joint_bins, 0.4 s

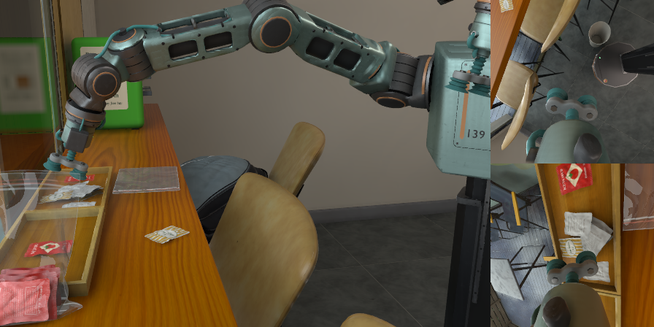R joints 117 24 -41 50 -22 -45 -64, 631 -686 61, 17 -34 -92, -71 60 -36, 40. L joints 144 9 69 100 49 -46 73, 445 -36 229, 6 -24 -97, -85 50 -17, 40. Torso joints 708. Camera 1205 81 309, -81 -52 -25, -54 84 0

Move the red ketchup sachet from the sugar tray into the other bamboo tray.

150 135 95 164 93 168 68 255 128 128 128 129 128 128 128 255 128
